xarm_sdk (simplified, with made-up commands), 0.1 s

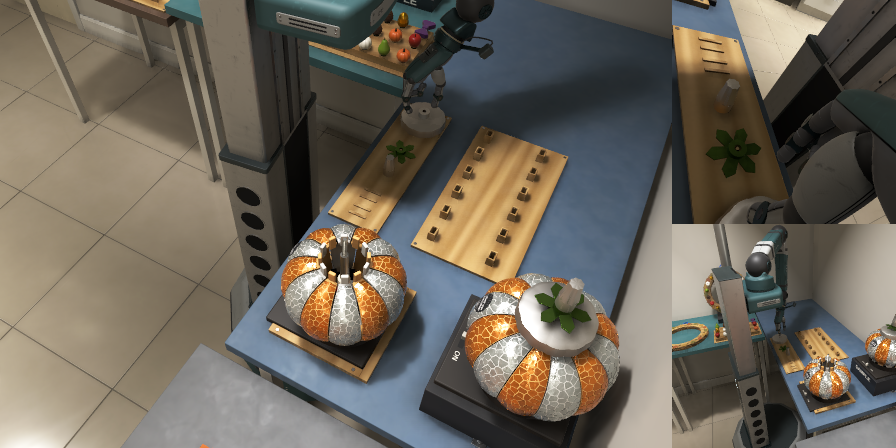R 210 142 94, 12 -9 -99, -78 -62 -4, 27, tips 15 18 124, 15 76 125, 6 43 74. Base. Camera 419 -863 978, -23 56 -79, 92 38 0
arm.set_servo_cartesian([210.2, 142.1, 94.0, -177.9, -8.3, -52.0])
arm.set_gripper_position(241)
arm.move_thumb(15.2, 17.6, 124.3)
arm.move_index(15.4, 76.2, 125.2)
arm.move_middle(6.0, 43.3, 74.5)
base.move(0.0, 0.0, 0.0)

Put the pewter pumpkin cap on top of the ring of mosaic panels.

arm.set_servo_cartesian([208.2, 181.4, 78.0, -179.7, -5.8, -42.2])
arm.set_gripper_position(246)
arm.move_thumb(15.1, 17.8, 124.3)
arm.move_index(15.4, 75.4, 125.2)
arm.move_middle(6.0, 43.3, 74.6)
